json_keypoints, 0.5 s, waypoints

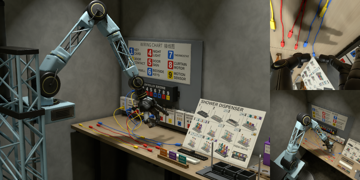R 622 -292 111, 25 -35 -90, 94 30 14, 24, tips 0 -25 158, 30 125 156, 0 22 160, -30 125 157. Base. Camera -884 -1632 700, 69 70 -18, 71 -70 0
{"arm": {"points": [592.2, -249.5, 219.7, 601.0, -298.3, 108.3, 642.2, -285.2, 114.4], "thumb": [0.0, -24.7, 157.7], "index": [30.3, 124.8, 156.4], "middle": [0.0, 22.2, 159.9], "ring": [-30.3, 124.8, 156.8]}, "base": [0.0, 0.0, 0.000]}

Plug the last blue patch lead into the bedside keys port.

{"arm": {"points": [584.4, -285.1, 158.5, 573.1, -335.3, 48.0, 616.7, -334.2, 51.6], "thumb": [0.0, -24.6, 157.5], "index": [30.3, 124.7, 156.5], "middle": [0.0, 23.0, 159.7], "ring": [-30.3, 125.6, 156.6]}}
